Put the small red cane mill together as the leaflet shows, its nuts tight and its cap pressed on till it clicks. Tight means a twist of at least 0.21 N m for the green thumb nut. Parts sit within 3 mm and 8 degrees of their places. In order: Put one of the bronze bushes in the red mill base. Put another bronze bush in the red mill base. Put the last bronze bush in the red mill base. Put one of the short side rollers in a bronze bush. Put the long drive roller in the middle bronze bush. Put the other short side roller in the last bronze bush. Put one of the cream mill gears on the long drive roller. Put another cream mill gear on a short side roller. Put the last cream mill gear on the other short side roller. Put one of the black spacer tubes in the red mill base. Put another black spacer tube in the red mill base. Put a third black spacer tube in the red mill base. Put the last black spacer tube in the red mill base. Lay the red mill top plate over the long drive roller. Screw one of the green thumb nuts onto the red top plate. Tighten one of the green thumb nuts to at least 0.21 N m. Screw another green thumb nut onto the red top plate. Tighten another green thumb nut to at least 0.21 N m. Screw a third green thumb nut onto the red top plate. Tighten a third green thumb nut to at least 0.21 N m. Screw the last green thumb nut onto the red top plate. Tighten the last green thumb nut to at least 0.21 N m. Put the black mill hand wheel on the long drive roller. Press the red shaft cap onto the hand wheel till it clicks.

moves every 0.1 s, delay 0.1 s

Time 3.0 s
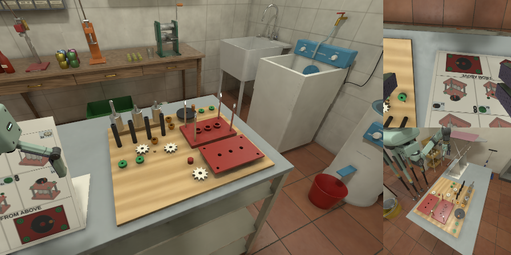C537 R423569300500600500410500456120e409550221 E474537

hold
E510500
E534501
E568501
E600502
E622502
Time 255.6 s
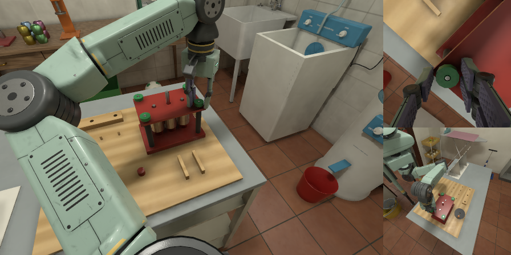C544 R504581362500600500405500530036e436545308 E490545

R500500501500442500500
R500500500500443500500e501493496
R500500500500443500500e499502500
R500500501500443499500e499502500
R500500501500444500500e500500500
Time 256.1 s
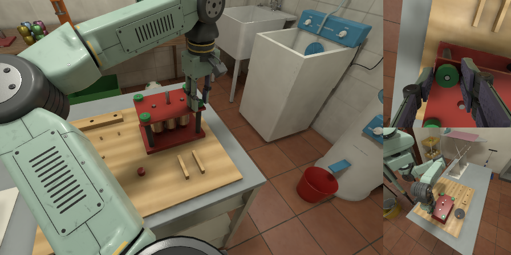C544 R504581362500600500425500433036e437539304 E490545

R500499500500443500500e500499499
R500500500500444500500e499503501
R499500500500443500500e499499498
R499500500500444500500e499501500
R500500500500443500500e500497498
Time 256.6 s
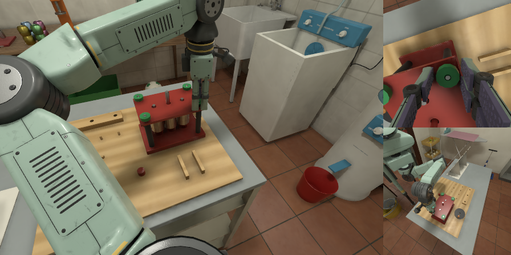C544 R504581362500600500517500401036e437539304 E490545

R500501500500443500500e499501500
R500500499500444500500e499500499
R500500499500444500500e499502501
R500500500500442500500e500498499
R500500500500443500500e500500500
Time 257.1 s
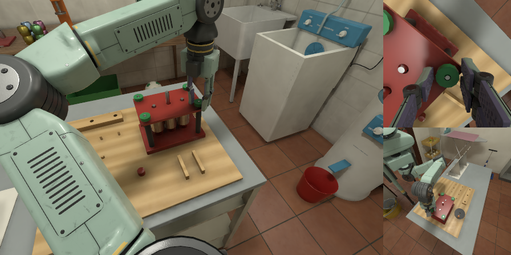C544 R504581362500600500593500462036e437539304 E490545

R500500499500444500500e500502501
R500500499500443500500e500501500
R500500500500443500500e501500501
R500499500500443500500e501498499
R500499500500447500482e500503502
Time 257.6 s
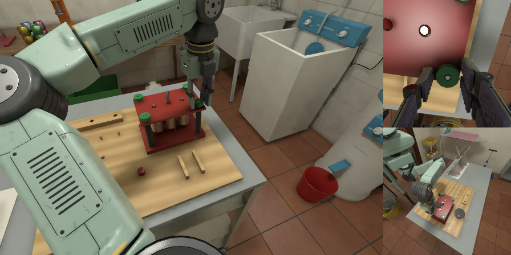C544 R504581362500600500580500560036e437539304 E490545

R500499500500465500500e500504503
R500499500500488500500
R500500500500519500500
R500500500500544500500
R500500500500555500500e499522512
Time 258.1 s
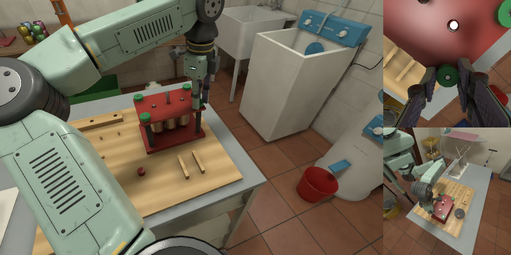C544 R504581362500600500550500587028e436541305 E490545

R500500500500558500500
R500500500500559500500e500507504
R500500500500558500500e500499500
R500500500500558500500e501496499
R500500500500558500500e501500501
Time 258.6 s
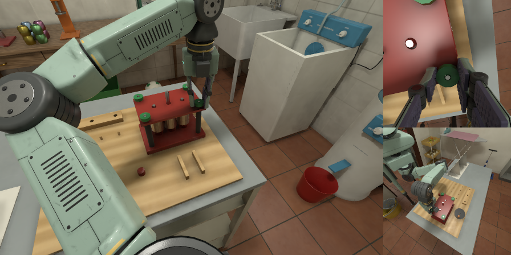C544 R504581362500600500600500504027e436547308 E490545

R500500500500557500500e501498500
R500500500500557501500
R500500500500558500500e501499500
R500500500500558500500
R500500500500557500500e501496499
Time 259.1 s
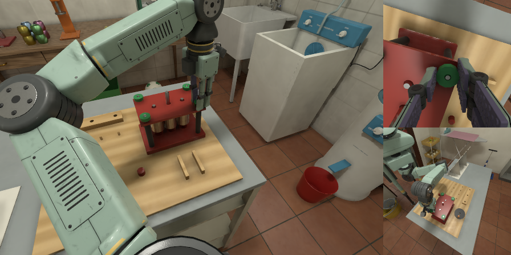C545 R504581362500600500553500415027e436548309 E490545

R500500500500558500500
R500500500500558500500e500495498
R500500500500558500500
R500500500500559500500e500500500
R500500500500557500500e500500500
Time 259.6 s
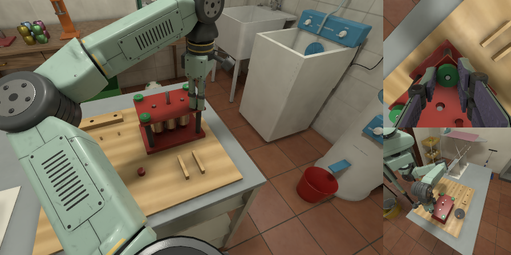C544 R504581362500600500455500411027e436548309 E490545

R500500500500557500500e500496498
R500500500500558500500e500499499
R500500500501557500500e500499499
R500500500501557500500e499502500
R500500500500557500500
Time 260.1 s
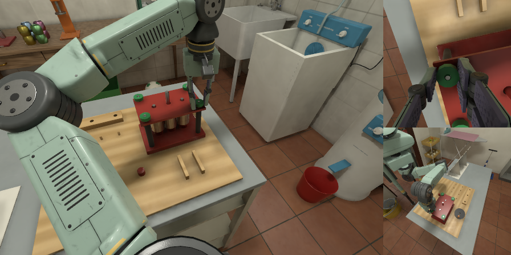C544 R504581362500600500400500494027e436547309 E490545

R500500500500554500500
R500500500500534500500
R500500500500514500500
hold
hold
